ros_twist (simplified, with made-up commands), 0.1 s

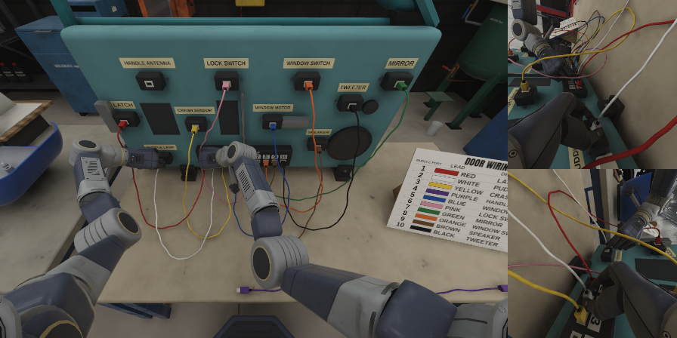R 656 158 134, 68 4 -74, -7 100 -1, 3, tips 18 34 124, 16 59 125, 7 45 63, -10 43 56, -22 42 51. L 655 369 133, 67 -4 -74, 8 100 2, 3, tips 18 -34 124, 16 -60 125, 7 -45 63, -10 -43 56, -22 -42 51. Base. Head 0 48. Camera 106 2 711, 67 0 -74, 0 -100 0

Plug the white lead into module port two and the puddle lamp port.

right_twist: {linear: {x: 0.000, y: 0.000, z: 0.000}, angular: {x: 0.00, y: 0.00, z: 0.00}}
right_gripper: {position: 0.000}
right_thumb: {thumb_x: 0.000, thumb_y: 0.000, thumb_z: 0.000}
right_index: {index_x: 0.000, index_y: 0.000, index_z: 0.000}
right_middle: {middle_x: 0.000, middle_y: 0.000, middle_z: 0.000}
right_ring: {ring_x: 0.000, ring_y: 0.000, ring_z: 0.000}
right_little: {little_x: 0.000, little_y: 0.000, little_z: 0.000}
left_twist: {linear: {x: 0.000, y: 0.000, z: 0.000}, angular: {x: 0.00, y: 0.00, z: 0.00}}
left_gripper: {position: 0.000}
left_thumb: {thumb_x: 0.000, thumb_y: 0.000, thumb_z: 0.000}
left_index: {index_x: 0.000, index_y: 0.000, index_z: 0.000}
left_middle: {middle_x: 0.000, middle_y: 0.000, middle_z: 0.000}
left_ring: {ring_x: 0.000, ring_y: 0.000, ring_z: 0.000}
left_little: {little_x: 0.000, little_y: 0.000, little_z: 0.000}
cmd_vel: {linear: {x: 0.000, y: 0.000}, angular: {z: 0.00}}
head: {pan: 0.00, tilt: 0.00}
